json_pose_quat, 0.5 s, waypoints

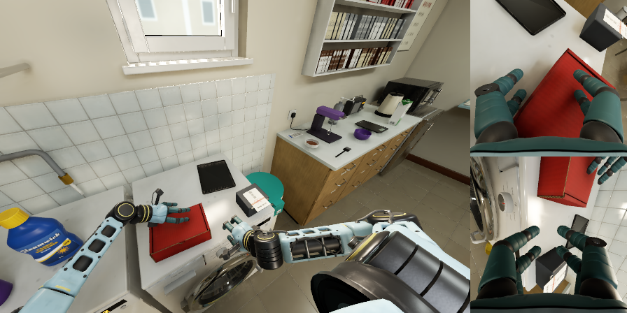R 396 -190 92, 73 9 -67, 67 9 74, 25, tips 19 -21 131, 19 21 131, -19 20 131, -19 -21 131. L 587 -42 78, 13 -74 -66, -84 -43 32, 74, tips 18 45 131, 19 -46 131, -19 -46 131, -19 51 130. Base. Camera 126 -46 675, 68 -41 -60, -51 -86 0
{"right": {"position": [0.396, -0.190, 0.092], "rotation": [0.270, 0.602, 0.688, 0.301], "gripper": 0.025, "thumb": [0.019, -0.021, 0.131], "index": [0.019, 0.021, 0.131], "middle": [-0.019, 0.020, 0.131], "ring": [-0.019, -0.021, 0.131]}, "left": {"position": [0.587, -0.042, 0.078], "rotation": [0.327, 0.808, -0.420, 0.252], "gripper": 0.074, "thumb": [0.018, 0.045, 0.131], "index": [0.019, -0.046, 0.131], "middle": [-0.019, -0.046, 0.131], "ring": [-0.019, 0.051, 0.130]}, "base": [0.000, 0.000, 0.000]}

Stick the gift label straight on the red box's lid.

{"right": {"position": [0.395, -0.333, 0.124], "rotation": [0.202, 0.602, 0.713, 0.297], "gripper": 0.026, "middle": [-0.019, 0.021, 0.131], "ring": [-0.019, -0.020, 0.131]}, "left": {"position": [0.594, -0.013, 0.128], "rotation": [0.243, 0.882, -0.321, 0.243], "gripper": 0.033, "thumb": [0.018, 0.023, 0.131], "index": [0.019, -0.024, 0.131], "middle": [-0.019, -0.023, 0.131], "ring": [-0.019, 0.026, 0.131]}}
